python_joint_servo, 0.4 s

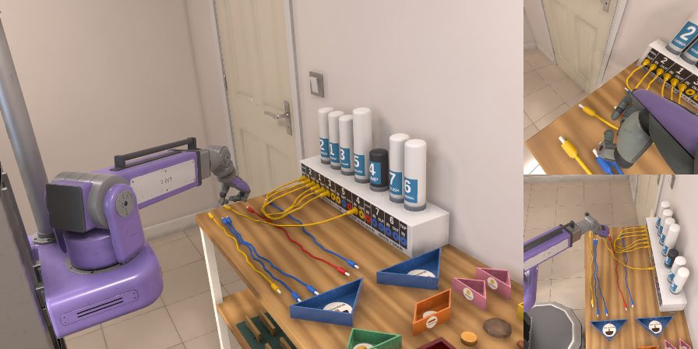R joints -40 79 44 1 -50 30, 498 414 46, -26 21 -94, 95 26 -20, 6, tips 17 30 104, 18 66 105, 7 36 86, -8 32 79, -18 32 70. Torso joints 707. Base. Camera -8 -1036 767, 37 85 -38, 89 -44 -11
arm.servo_j([-0.690, 1.374, 0.044, 0.023, -0.865, 0.529])
arm.gripper.move(0.006)
arm.move_thumb(0.017, 0.030, 0.104)
arm.move_index(0.018, 0.066, 0.105)
arm.move_middle(0.007, 0.036, 0.086)
arm.move_ring(-0.008, 0.032, 0.079)
arm.move_little(-0.018, 0.032, 0.070)
torso.move(0.707)
base.move(0.000, 0.000, 0.000)

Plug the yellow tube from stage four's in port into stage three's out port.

arm.servo_j([-0.712, 1.359, 0.054, 0.109, -0.864, 0.373])
arm.move_ring(-0.008, 0.032, 0.078)
arm.move_little(-0.018, 0.033, 0.071)
